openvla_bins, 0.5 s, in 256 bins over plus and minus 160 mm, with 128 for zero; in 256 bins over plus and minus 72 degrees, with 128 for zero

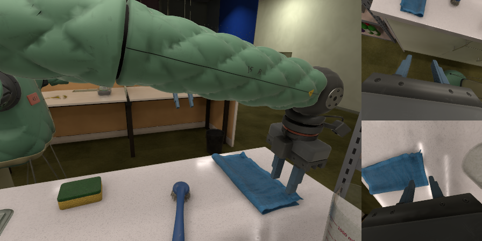R 232 135 450, -3 90 43, 30 42 -86, 36. L 16 -66 840, 17 95 -25, -96 10 -28, 51. Camera 360, 1 -94 -34

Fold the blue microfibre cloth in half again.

133 174 149 128 126 128 59 128 128 128 128 128 128 118
